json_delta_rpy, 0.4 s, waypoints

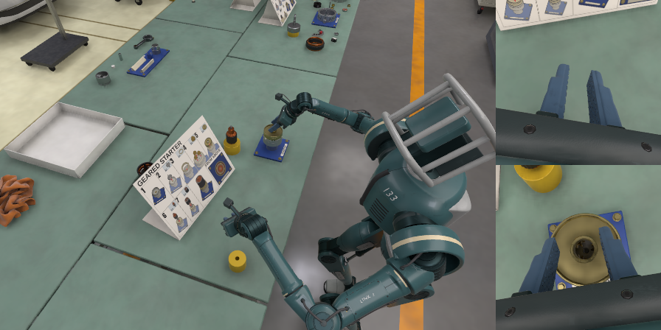R 460 -482 151, 57 -13 -81, -21 -98 1, 44. L 590 40 183, 43 -55 -71, -78 -62 1, 21. Base. Camera 474 646 1171, 6 -65 -75, -100 -9 0

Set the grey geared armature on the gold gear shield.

{"right": {"position": {"x": 135.7, "y": 23.8, "z": 50.0}, "rotation": {"roll": -1.0, "pitch": -6.5, "yaw": 7.0}, "grip": 0.64}, "left": {"position": {"x": 0.2, "y": 0.1, "z": -0.2}, "rotation": {"roll": 0.0, "pitch": 0.1, "yaw": 0.1}}}
